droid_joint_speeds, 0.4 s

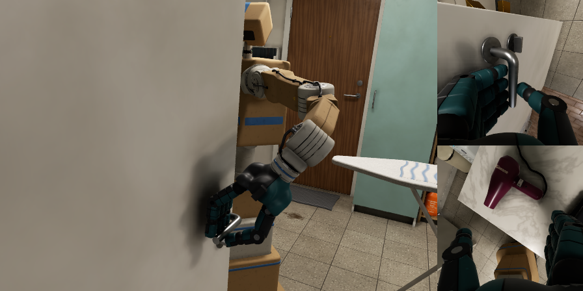R joints 41 22 86 31 -106 120, 651 -247 177, 28 16 -95, -23 -95 -23, 156, tips 0 -96 181, 43 93 184, 14 93 184, -14 93 184, -43 93 184. L joints -9 88 41 -47 77 80, 357 805 228, 53 -27 -80, -58 57 -58, 15, tips 0 26 181, 43 -15 183, 14 -15 183, -14 -15 183, -43 -15 183. Torso joints 554. Camera 598 1483 621, -29 -92 -27, -96 29 5

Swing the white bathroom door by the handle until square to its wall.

[0.01, -0.01, 0.00, -0.01, 0.00, 0.00, 0.00, 0.000, 0.000, 0.000, 0.000, 0.000, 0.000, 0.000, 0.000, 0.000, 0.000, 0.000, 0.000, 0.000, 0.000, 0.000, -0.33, 0.21, -0.21, 0.42, 0.20, -0.23, 0.76, 0.000, 0.028, 0.001, 0.000, -0.035, 0.003, 0.000, -0.035, 0.003, 0.000, -0.036, 0.003, 0.000, -0.037, 0.003, 0.000]
